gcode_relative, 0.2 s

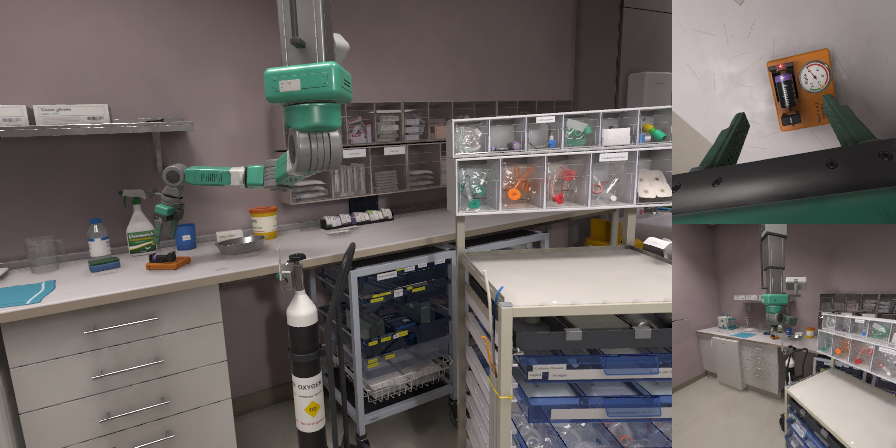R 217 621 1014, -1 33 -94, 100 5 0, 83. Base. Camera -1036 -291 1280, 96 23 -18, 22 -97 -6

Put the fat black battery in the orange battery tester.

G91 G1 X-1.7 Y-23.0 Z21.4 A0.0 B0.0 C0.0 S97.2
